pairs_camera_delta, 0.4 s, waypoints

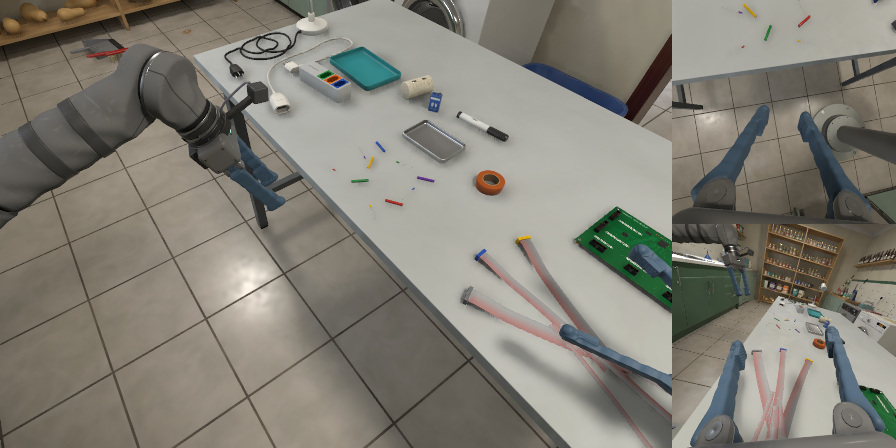R 346 90 496, -62 -56 55, 69 -72 5, 124. L -117 -62 684, 44 46 77, 29 74 -61, 47. Camera 584, -1 -63 -77

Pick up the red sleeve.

R: position x=+0 y=+0 z=+0 | L: position x=+145 y=-7 z=+42 rotation rx=+0.7 ry=-18.8 rz=-24.9
